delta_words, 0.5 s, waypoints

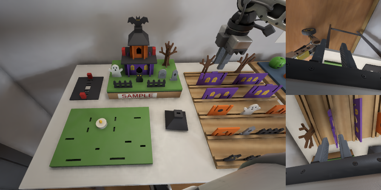R 292 307 415, 0 100 0, 3 0 -100, 24. L -468 271 84, 0 100 0, -4 0 100, 34. Base. Head -17 50. Camera 438, 0 77 64, 100 0 0

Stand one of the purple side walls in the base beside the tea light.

R right 2 down 55 near 1 tipaway 0 L right 0 B500500500
